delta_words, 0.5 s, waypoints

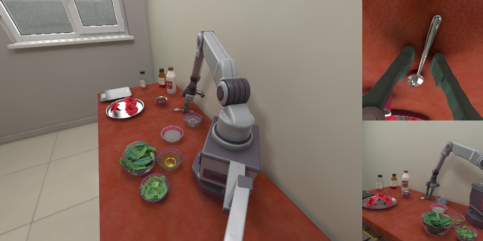R 27 538 801, -25 97 1, -7 -1 -100, 24. Camera 1318, 0 62 78, 100 0 0

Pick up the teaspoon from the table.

R down 8 tipaway 0 close 11
